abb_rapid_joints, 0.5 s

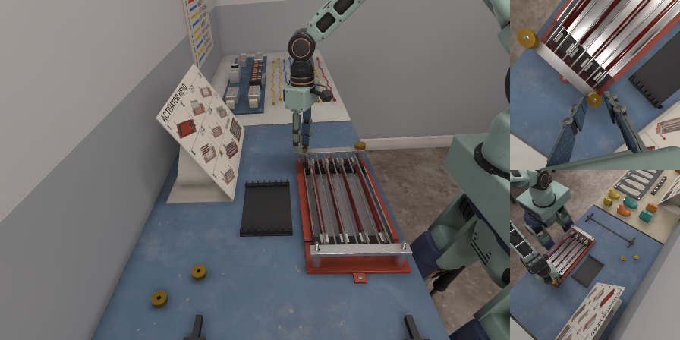R joints 77 50 42 103 -45 46 -160, 378 -350 85, 0 1 -100, 52 86 1, 40. Torso joints 403. Base. Camera 450 459 564, 8 -82 -57, -100 -4 -8
MoveAbsJ [76.7,49.9,42.5,103.0,-45.3,46.2,-160.0], vmax, fine, tool0;
g_MoveTo 40.1;
Set_torso [403.4];
Set_base [0.0,0.0,0.0];

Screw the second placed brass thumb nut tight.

MoveAbsJ [76.8,49.9,42.5,103.0,-45.3,46.1,-160.4], vmax, fine, tool0;
g_MoveTo 20.1;
Set_base [0.0,0.1,0.0];
